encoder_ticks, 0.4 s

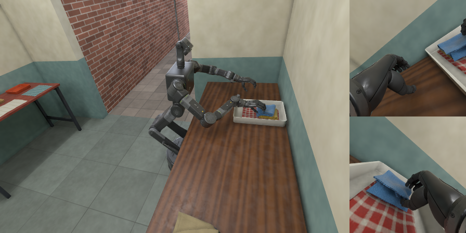R joints 55 18 -68 87 -20 -61 79, 652 -29 64, 64 3 -76, 77 0 64, 41, tips 15 19 125, 21 75 125, 4 76 125, -13 73 122, -27 75 109. L joints 47 53 -51 116 11 -58 64, 572 230 113, 50 -5 -87, -87 0 -50, 59, tips 15 -10 125, 21 -84 126, 4 -84 126, -13 -84 122, -27 -86 109. Torso joints 253. Base. Camera 499 -1392 986, -32 75 -58, 94 30 -13
2677,2253,1270,3039,1819,1354,2951,41,15,19,125,21,75,125,4,76,125,-13,73,122,-27,75,109,2586,2657,1468,3372,2173,1390,2773,59,15,-10,125,21,-84,126,4,-84,126,-13,-84,122,-27,-86,109,253,0,0,2048

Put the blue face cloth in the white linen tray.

2668,2255,1268,3045,1802,1352,2959,30,15,25,124,21,69,125,4,71,125,-13,69,122,-27,71,109,2586,2657,1468,3372,2173,1390,2773,59,15,-10,125,21,-84,126,4,-84,126,-13,-84,122,-27,-86,109,253,0,0,2048
